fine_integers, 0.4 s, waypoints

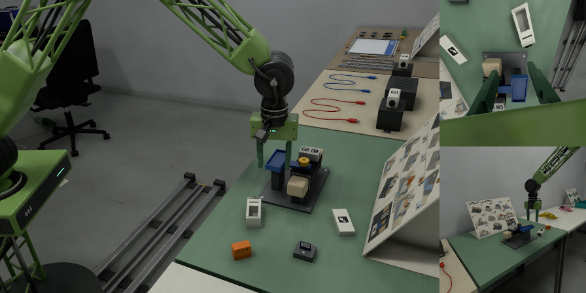R 882 -50 126, 0 1 -100, -99 15 0, 56. Base. Camera 843 -870 648, -10 87 -49, 99 8 -6
88173,-5040,12635,-20452,23744,104,5624,0,0,0

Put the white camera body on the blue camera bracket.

82860,-10311,5382,-21747,22629,104,5624,-7,-9,-1
